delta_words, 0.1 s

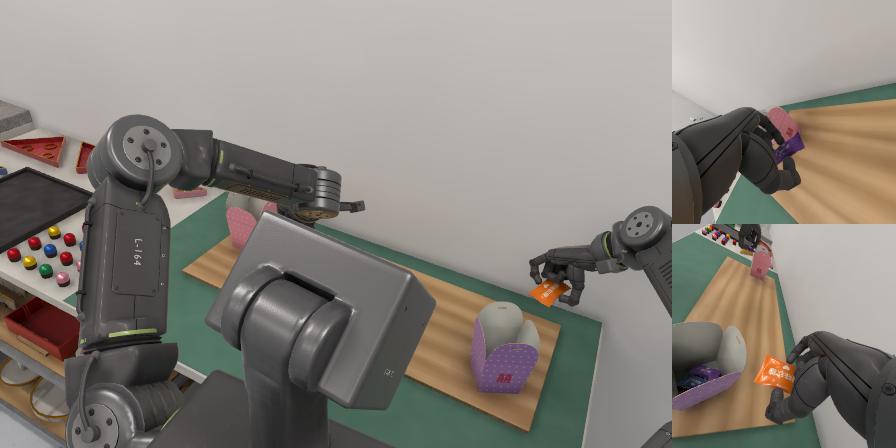R 394 584 680, -16 98 -9, -52 -1 86, 24, tips 13 15 91, 13 65 91, 5 37 56, -8 34 50, -18 34 46. L -43 587 841, -9 99 14, 35 16 -92, 11, tips 15 -22 90, 14 -56 92, 5 -37 55, -9 -35 48, -18 -35 44. Base. Camera 734, 3 56 83, 100 -5 0

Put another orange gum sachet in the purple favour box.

R left 26 up 11 near 22 tipaway 3 ccw 4 tipright 4 close 15t501504499i500496499m500500499r500500499l501500499 L left 41 up 12 away 54 tipaway 1 ccw 2 tipleft 1 close 3t500499499i501504498m500500500r500501501l500500500 B500500500
